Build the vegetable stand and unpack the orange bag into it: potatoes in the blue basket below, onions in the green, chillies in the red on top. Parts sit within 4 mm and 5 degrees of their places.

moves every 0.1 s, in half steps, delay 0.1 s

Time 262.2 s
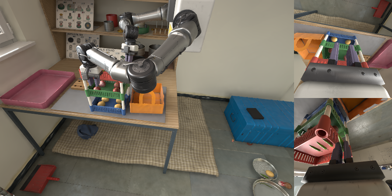C540 R471604468490597476592500461008e465560560 L434614413500600500401500514024e500570365

R393490504500480500500
R390502505500482500500
R390510505500484500500
R393520504499486502500
R396528501499488502500
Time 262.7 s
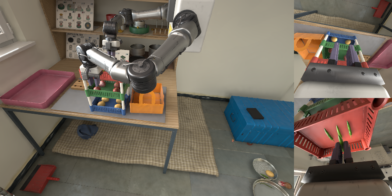C540 R442603469495597475598499478008e464559559 L434614413500600500401500514024e500570365

R403542498499488502500
R412554492502490501500
R442564486502494501500
R472566484
R493558487e508524475
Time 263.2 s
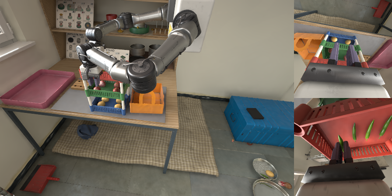C540 R421615467498597474599499486008e466565547 L434614413500600500401500514024e500570365

R499542488499500502500e505516482
R499522493
hold
hold
hold
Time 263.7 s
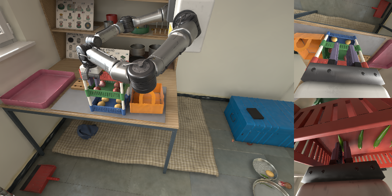C540 R421623466497596474599500487008e467567545 L434614413500600500401500514024e500570365

R500500500500500500514
hold
hold
hold
hold
hold
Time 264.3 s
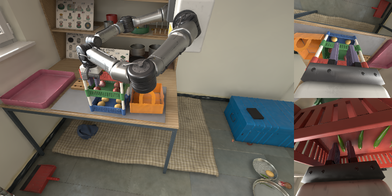C540 R421623466497596474599500487022e467568545 L434614413500600500401500514024e500570365

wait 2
R502482505500500500534
R504460511
R504436518502500501500
R512424520504500500500
R539424520510500498500
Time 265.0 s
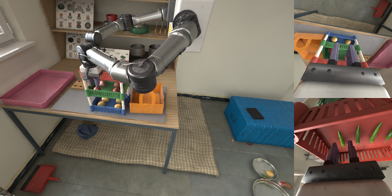C540 R422611469496597475599500486040e465562551 L434614413500600500401500514024e500570365

R567434518518500496500e493452528
R587448515522500496500e493450514
R590456512524500496500
R587464510522500496500
R579468508520498496500
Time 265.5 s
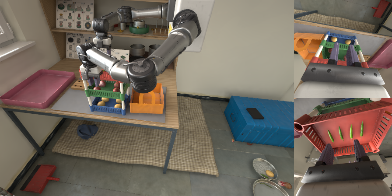C540 R440598472498600491599500486056e463550555 L434614413500600500401500514024e500569365

R564476506513498497500
R547482504508500497500
R526490502
hold
hold
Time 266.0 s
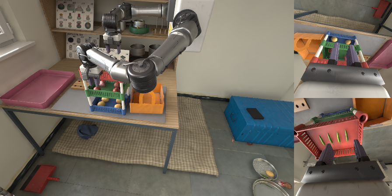C540 R453593473500600499599500486056e463547555 L434614413500600500401500514024e500569365

hold
hold
hold
hold
hold
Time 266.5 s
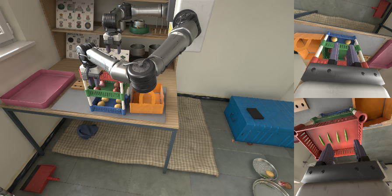C540 R453593473500600499599500487056e463548555 L434614413500600500401500514024e500569365

hold
hold
hold
hold
hold
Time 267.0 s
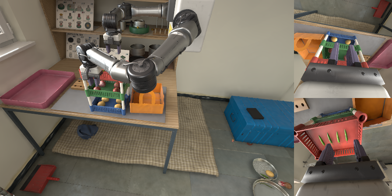C540 R453593473500600499599499487056e463548555 L434614413500600500401500514024e500569365

done
